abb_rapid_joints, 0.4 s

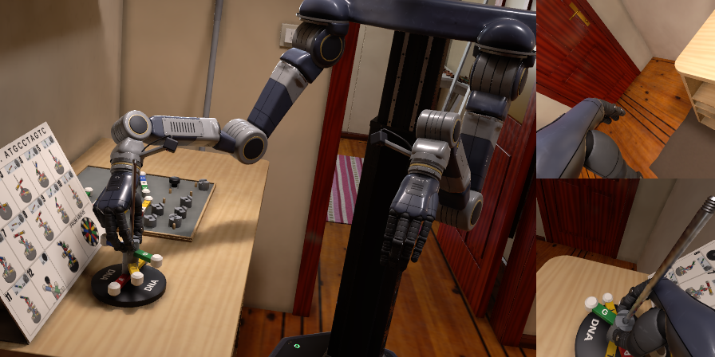R joints 35 40 -7 57 40 -74 -31, 597 -361 857, -2 32 -95, 100 10 2, 23, tips 14 26 124, 24 63 125, 6 66 125, -10 43 56, -22 42 51. L joints -9 18 -5 114 -7 -96 12, 472 126 951, 0 0 -100, -100 0 0, 96, tips 15 12 123, 21 -106 124, 4 -106 125, -13 -107 122, -28 -104 102. Torso joints 615. Base. Camera 1460 254 1417, -87 -35 -35, -41 90 12
T_ROB_R: MoveAbsJ [34.5,40.2,-7.4,56.6,40.3,-73.8,-30.8], vmax, fine, tool0;
T_ROB_R: g_MoveTo 22.9;
T_ROB_R: Set_thumb [14.5,26.5,124.3];
T_ROB_R: Set_index [23.9,62.7,125.5];
T_ROB_R: Set_middle [6.4,66.0,125.2];
T_ROB_R: Set_ring [-10.5,42.7,56.1];
T_ROB_R: Set_little [-22.0,41.8,50.9];
T_ROB_L: MoveAbsJ [-9.4,18.2,-5.3,113.7,-7.3,-95.7,11.8], vmax, fine, tool0;
T_ROB_L: g_MoveTo 96.0;
T_ROB_L: Set_thumb [15.0,12.0,123.1];
T_ROB_L: Set_index [21.1,-105.7,124.2];
T_ROB_L: Set_middle [4.0,-106.2,125.3];
T_ROB_L: Set_ring [-12.6,-106.9,121.5];
T_ROB_L: Set_little [-28.2,-104.4,102.2];
Set_torso [615.0];
Set_base [0.0,0.0,0.0];

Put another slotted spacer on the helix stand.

T_ROB_R: MoveAbsJ [34.5,40.3,-7.4,56.3,40.2,-73.6,-30.9], vmax, fine, tool0;
T_ROB_R: g_MoveTo 29.6;
T_ROB_R: Set_thumb [14.6,22.3,124.1];
T_ROB_R: Set_index [23.1,67.0,124.9];
T_ROB_R: Set_middle [6.5,70.5,125.0];
T_ROB_R: Set_ring [-10.7,43.0,56.1];
T_ROB_R: Set_little [-21.7,41.8,50.8];
